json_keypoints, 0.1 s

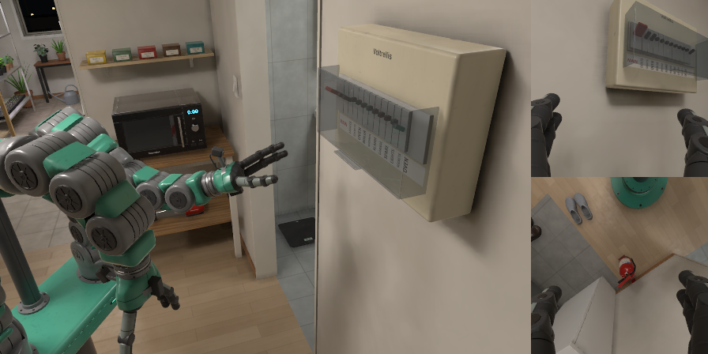R 559 -214 1161, 0 0 -100, 0 100 0, 126, tips 0 -75 146, 12 74 147, -12 74 147. L 710 126 1356, 93 14 35, 15 -99 0, 126, tips 0 75 145, 12 -74 147, -12 -74 147. Camera 944 -634 1738, -29 84 -46, 95 30 -5
{"right": {"points": [558.8, -213.5, 1281.2, 558.9, -286.7, 1161.3, 558.9, -140.6, 1161.2], "thumb": [0.0, -74.9, 145.6], "index": [11.5, 73.6, 146.7], "middle": [-11.5, 73.6, 146.7]}, "left": {"points": [598.5, 110.1, 1314.1, 720.4, 54.1, 1355.9, 699.2, 198.6, 1356.3], "thumb": [0.0, 75.1, 145.5], "index": [11.5, -74.1, 146.5], "middle": [-11.5, -74.1, 146.5]}}

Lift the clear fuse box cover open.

{"right": {"points": [559.0, -213.8, 1281.2, 559.0, -286.8, 1161.2, 559.0, -140.7, 1161.2]}, "left": {"points": [618.2, 91.5, 1310.4, 739.1, 48.1, 1367.4, 701.5, 189.3, 1367.3]}}
